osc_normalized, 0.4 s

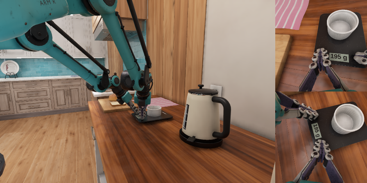R 788 -132 43, 43 20 -88, 30 -95 -7, 0. L 868 -55 38, 55 -29 -78, -47 -88 -1, 0. Camera 15 -454 338, 90 40 -18, 41 -91 -1

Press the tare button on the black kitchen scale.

[-0.152, -0.070, 0.358, 0.000, 0.000, 0.000, 0.31, 0.000, 0.000, 0.000, 0.000, 0.000, 0.000, 1.00]
